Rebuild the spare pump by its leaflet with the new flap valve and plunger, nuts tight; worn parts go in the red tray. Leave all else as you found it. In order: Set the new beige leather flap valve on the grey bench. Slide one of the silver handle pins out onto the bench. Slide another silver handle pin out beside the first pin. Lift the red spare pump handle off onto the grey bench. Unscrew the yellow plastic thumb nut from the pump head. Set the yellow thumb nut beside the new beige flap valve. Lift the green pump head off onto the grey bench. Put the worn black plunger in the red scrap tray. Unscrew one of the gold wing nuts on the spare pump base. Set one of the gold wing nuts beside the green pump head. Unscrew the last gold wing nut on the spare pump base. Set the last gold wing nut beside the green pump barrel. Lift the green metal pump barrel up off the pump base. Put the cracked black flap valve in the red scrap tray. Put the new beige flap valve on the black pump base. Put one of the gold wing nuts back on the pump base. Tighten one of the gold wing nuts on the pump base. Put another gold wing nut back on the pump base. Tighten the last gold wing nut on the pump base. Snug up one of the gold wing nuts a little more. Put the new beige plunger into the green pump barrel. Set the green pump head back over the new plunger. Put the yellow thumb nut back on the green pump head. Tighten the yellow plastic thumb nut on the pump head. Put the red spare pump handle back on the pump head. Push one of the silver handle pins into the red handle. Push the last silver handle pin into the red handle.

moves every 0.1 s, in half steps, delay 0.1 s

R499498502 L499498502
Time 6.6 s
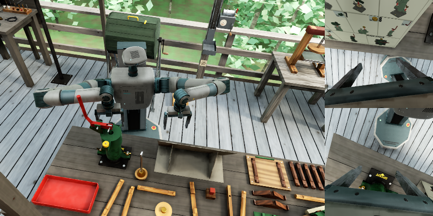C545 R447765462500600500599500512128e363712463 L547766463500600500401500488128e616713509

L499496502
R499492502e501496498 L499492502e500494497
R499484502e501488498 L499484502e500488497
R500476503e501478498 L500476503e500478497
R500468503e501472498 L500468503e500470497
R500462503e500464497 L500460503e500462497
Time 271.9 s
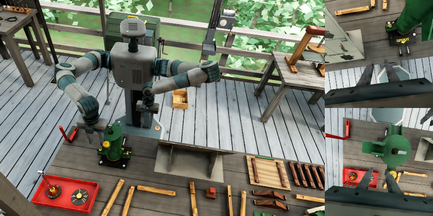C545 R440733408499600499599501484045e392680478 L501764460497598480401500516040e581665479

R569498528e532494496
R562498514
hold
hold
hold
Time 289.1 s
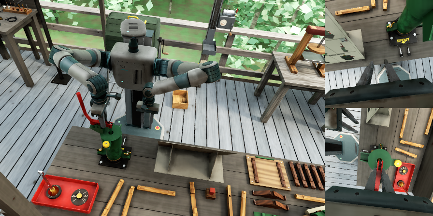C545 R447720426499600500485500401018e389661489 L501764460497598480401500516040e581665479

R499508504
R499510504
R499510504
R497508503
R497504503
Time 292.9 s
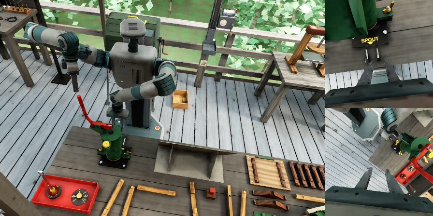C545 R405696468491600497536500407050e349651524 L454789469497598479401500515040e522675460

hold
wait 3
L504498501
hold
hold
hold
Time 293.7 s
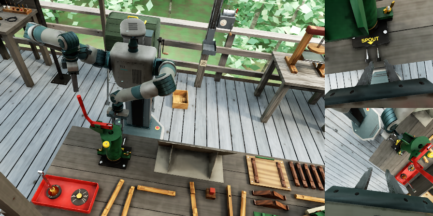C545 R405695468491600497535500406050e349651524 L455789469497598479401500515040e522675460

hold
L501514498
L500530497500502500500
L501542496
L501542496
L503536497
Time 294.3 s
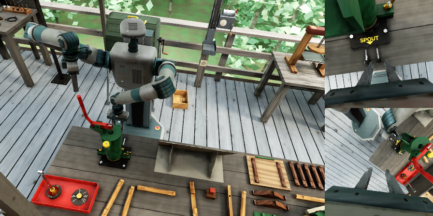C545 R405695468491600497535500407050e349651524 L455794468497598480401500516040e521678459

L501526498
L500516500e495510496
L502506501
hold
L502498501500500500460
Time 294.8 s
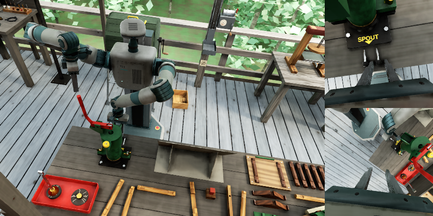C545 R405695468491600497535500407050e349651524 L454799468497598480401500516040e520682457

L502498501
hold
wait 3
L502476501
L503452503
L502426504499500502500
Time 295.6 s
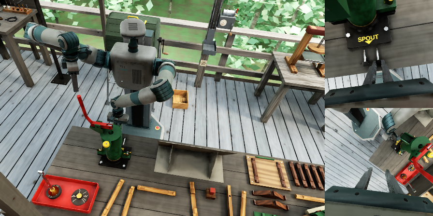C545 R405695468491600497535500407050e349651524 L454799468497598480401500516018e520682457

L502414510e523438525
L500398521497500500500
L499386531497500500500
L501376538494500500500
L504370535493500502500e531416553
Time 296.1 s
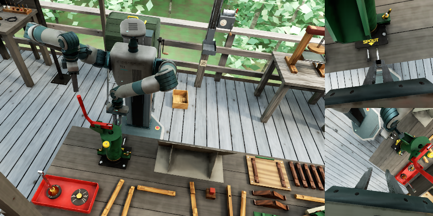C545 R405695468491600497535500407050e349651524 L454779470496598478401500516018e524667464

L506368527492500501500e537418556
L505366512492500501500e539424555
L500366494492498501500e539438550
L491368474492498501500e536450541
L480378453492498501500e523466531
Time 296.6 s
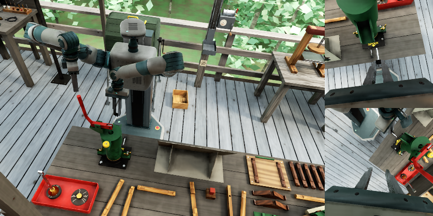C545 R405695469491600497535500407050e350651524 L454751475496596472401500516018e532649476

L470390434492500501500e508480518
L459406419493500502500e492494506
L455424411493500502500e478504494
L457444418e474510491
L467460431e474512488
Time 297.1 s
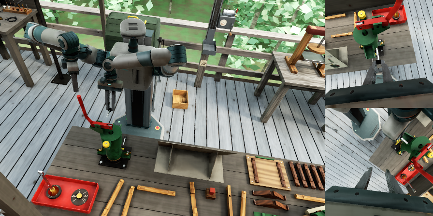C545 R405695468491600497535500407050e349651524 L447728460495595468401500515018e534645480

L478478449e481512489
L490488462
L497496479
L502498491
hold
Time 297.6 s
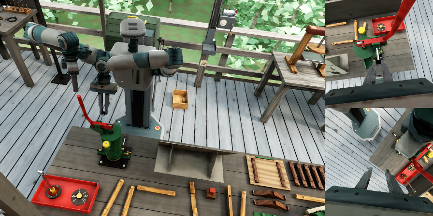C545 R405695468491600497535500407050e349651524 L442723449495594467401500515018e530647478

hold
hold
L502498501
L501500498
L500500494
L501500490
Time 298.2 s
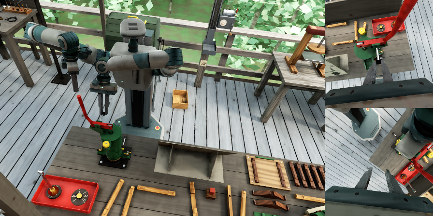C545 R405695468491600497535500407050e349651524 L442723448495594466401500515018e530647478

L501498487
L501498487
L501498487
L499498489
L499498489
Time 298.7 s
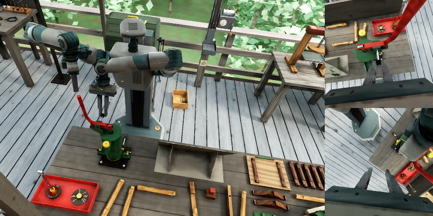C545 R405695468491600497535500407050e349651524 L442723445495594466401500515018e530648477

L499498489
L501498487
L501498487499500502500
L501498487
L499498489
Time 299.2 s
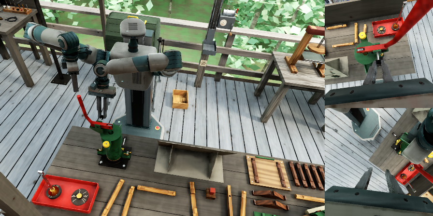C545 R405695468491600497535500407050e349651524 L441723442495594466401500515018e529649476

L499498489
L499498489
L501498487
L501498487
L499498489
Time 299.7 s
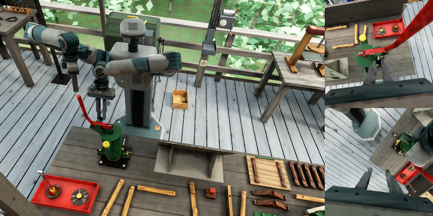C545 R405695468491600497535500407050e349651524 L441723439494594466401500515018e529651475

L501498490
L499498489
L501498487
L501498487
hold
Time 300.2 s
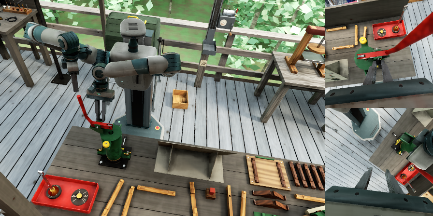C545 R405695468491600497535500407050e349651524 L440723436495594466401500515018e528652474

hold
hold
L502498501500500500524
hold
hold
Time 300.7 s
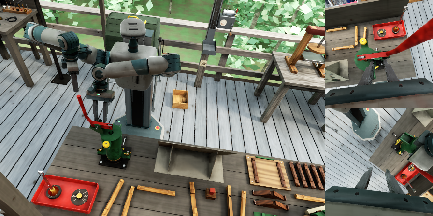C545 R405695468491600497535500407050e349651524 L440723435495594466401500515042e528652473

L503498503
L505496504
L506486518e501488511
L508476536
L517478557
L525492569
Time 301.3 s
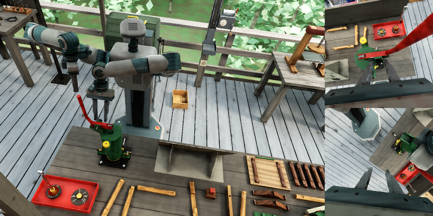C545 R405696468491600497535500406050e349651524 L441722437495594466401500515042e528650475

L536528574503500500500
L546564572506500500497
L553592570508500499497e535514488
L554602568510500498500
L553604567510500498500
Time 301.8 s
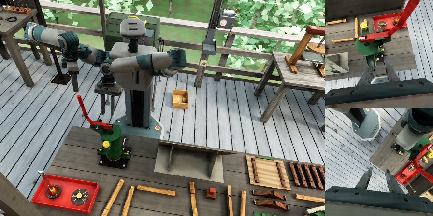C545 R405695469491600497535500407050e349651524 L448729452495594468401500515039e535648477

L551608563510500498500
L549612556510500498500e513540469
L547618546510500498500e506546466
L544622535510500498500e499552462
L540624527508500499500e496562456
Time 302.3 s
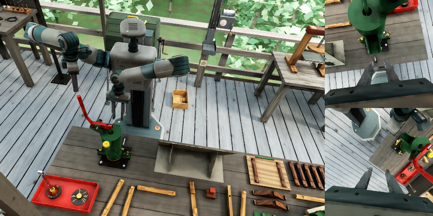C545 R405695468491600497535500406050e349651524 L459753465496596474401500515039e539655472

L534624516507500498500e491570452
L529620506506500500500e490576454
L523604501
L515584497
L510560498
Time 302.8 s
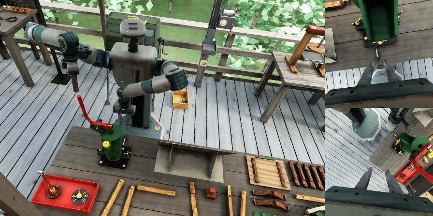C545 R405695468491600497535500407050e349651524 L466780468497598479401500515039e537669462

L504540498
L503522500500500500500
hold
hold
hold
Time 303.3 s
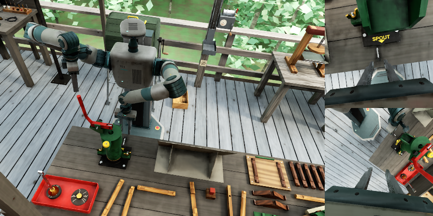C545 R405695468491600497535500407050e349651524 L467790467497598479401500515039e536676459

L501512498
L500528497500502500500
L500542494e488532487
L500542494500504500500
L501536496
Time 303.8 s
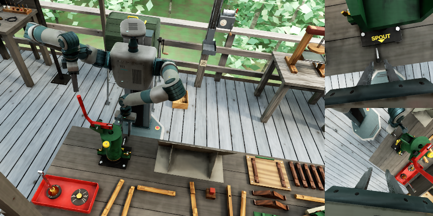C545 R405695468491600497535500407050e349651524 L466795466497598480401500516039e535679457

L500526500
L502516501
L502506501
hold
L502498501500500500461
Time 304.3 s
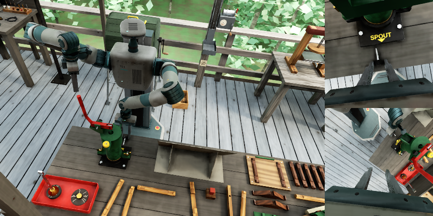C545 R405695468491600497535500407050e349651524 L466799466497598480401500517039e533684456

hold
hold
hold
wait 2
L500476503
L502452504
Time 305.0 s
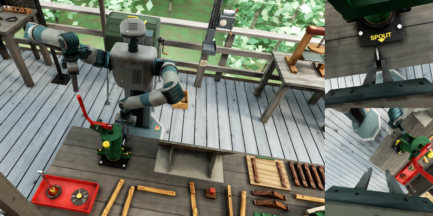C545 R405695468491600497535500407050e349651524 L466799466497598480401500517018e533684456

L502426507e520444523
L504414514499500502500e522434530
L505400528e521424537
L506390545496498502500e519418543
L506380548494498500500e519412551
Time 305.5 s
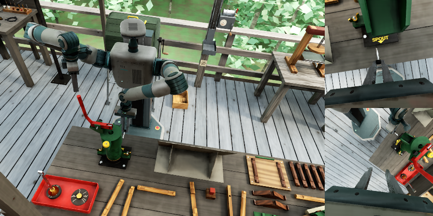C545 R405695468491600497535500407050e349651524 L467782468496598479401499517018e537672461

L504372541492498501500e524412558
L502366523492500501500e533418560
L497364503492500501500e538426560
L491368479492498501500e538442551
L484374457492498501500e533458542
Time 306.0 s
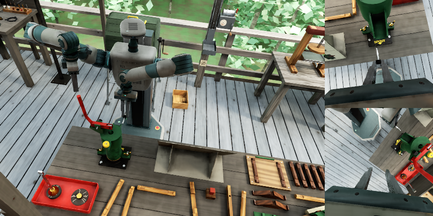C545 R405695469491600497535500407050e349651524 L467754474495596473401500516018e543653474

L478384436490498502500e523474528
L474394420e512484516
L470406410493500502500e499494504
L468418406494500500500e489500498
L471436414
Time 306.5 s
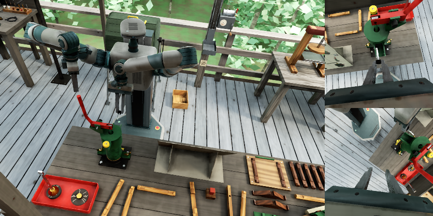C545 R405695468491600497535500407050e349651524 L461730458495595468401500516018e548646480

L477454429
L485472447
L493486462
hold
L502498491
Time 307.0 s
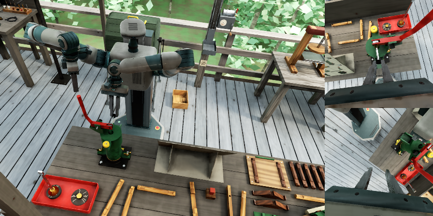C545 R405695468491600497535500407050e350651524 L457723445495594467401500515018e544648478

hold
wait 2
L502498501499500502500
L498500499
L498500496497498500500
L499500492
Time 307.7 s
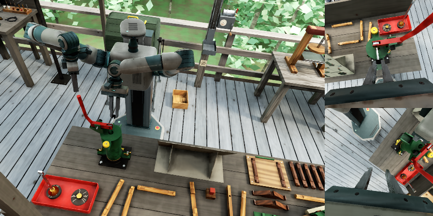C545 R405695468491600497535500407050e349651524 L457723444494594466401500516018e544648478

L499498489
L499498489
L499498489
L499498489
L499498489
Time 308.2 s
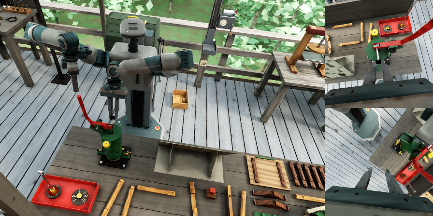C545 R405695468491600497535500407050e349651524 L456723441495594466401500515018e543649477

L499498489
L501498487
L501498487
L501498487
L499498489
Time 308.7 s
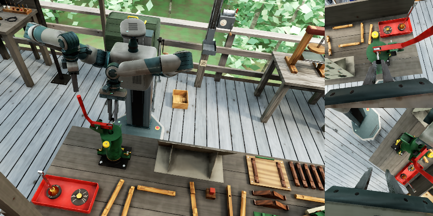C545 R405695468491600497535500407050e349651524 L456723438495594466401500515018e543650476

L499498489e494502498
L499498489
L499496489
L499496489
L499498486
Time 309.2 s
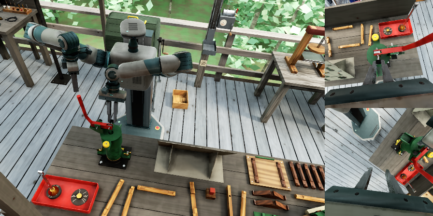C545 R405695468491600497535500407050e349651524 L455723435495594466401500515018e542650475

L499498486
L499498489
L499498489
L499498489
hold
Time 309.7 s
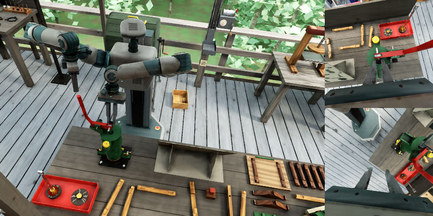C545 R405695468491600497535500407050e349651524 L455723432495594466401500515018e541651474

L500498497
hold
hold
L502498501499500502524
hold
hold
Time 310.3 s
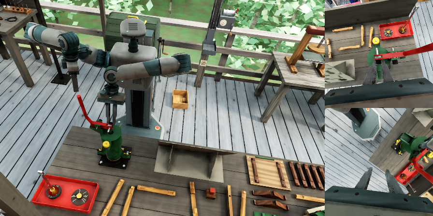C545 R405695468491600497535500407050e349651524 L455723431495594465401500515027e541652474

hold
L503494508
L506484524
L509472542
L512462556
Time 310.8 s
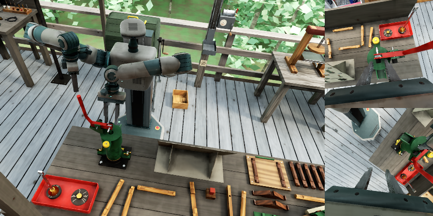C545 R405695468491600497535500407050e349651524 L455722432495594465401500515042e541651475

L520458568494502500508e522464535
L531460580489500501500e536456547
L545464592485500503500e549452556
L556472597480500504500e561456561
L564480598479500503500e564460564
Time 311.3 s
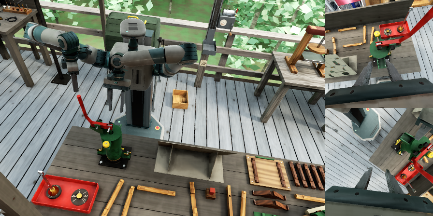C545 R405695468491600497535500407050e349651524 L461714448494591458401500515050e548643483

L566488592479500503500e560466562
L561492582482500503500e552472556
L550494567486500501500
L538494551489500501500
L525496535
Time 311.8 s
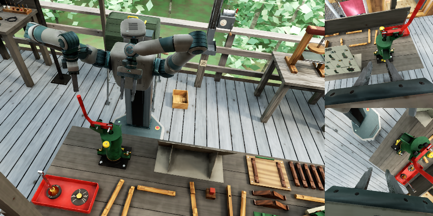C545 R405695469491600497535500407050e349651524 L473711466491583445401500515050e561635497

L516496524496500502500
L509498514
hold
hold
hold
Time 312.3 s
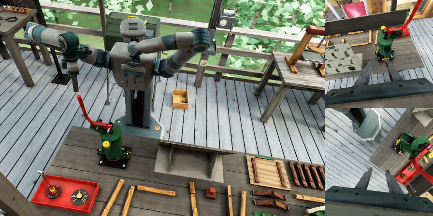C545 R405695468491600497535500406050e349651524 L476711470491581443401499515050e564634501

hold
hold
hold
hold
hold
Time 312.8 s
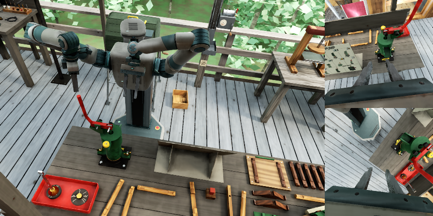C545 R405695468491600497535500407050e349651524 L476711470491582443401499515050e564634501

hold
hold
hold
hold
hold
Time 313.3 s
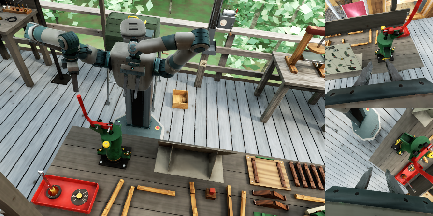C545 R405695468491600497535500407050e349651524 L476711470491582443401499515050e564634501

done
